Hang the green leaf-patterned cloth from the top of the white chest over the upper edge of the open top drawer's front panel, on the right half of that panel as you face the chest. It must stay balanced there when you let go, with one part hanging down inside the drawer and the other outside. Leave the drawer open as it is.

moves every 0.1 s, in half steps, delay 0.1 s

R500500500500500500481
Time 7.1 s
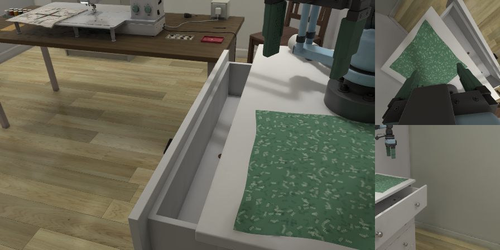C535 R540550349500600500435500576094

R500516506500510500500
R498540514500528500500
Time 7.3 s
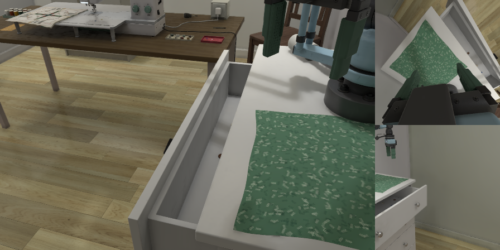C535 R540550349500600500436500577094

R495568524500546500500
R493586530500560500500
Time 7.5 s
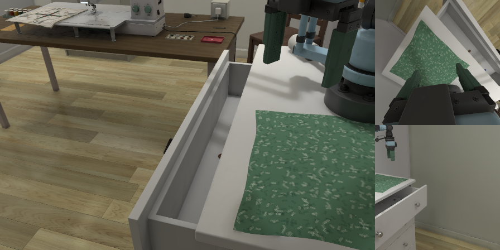C535 R540557351500600500448500586076

R495596532500566500500
R495598528500568500500
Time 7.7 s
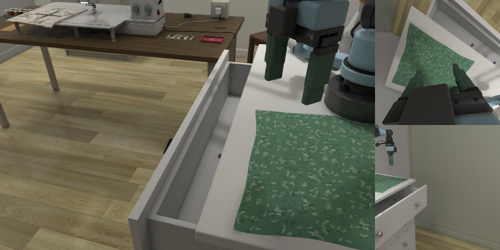C535 R539566354500600500469500595075

R495600524500566500500
R495598520500566500500
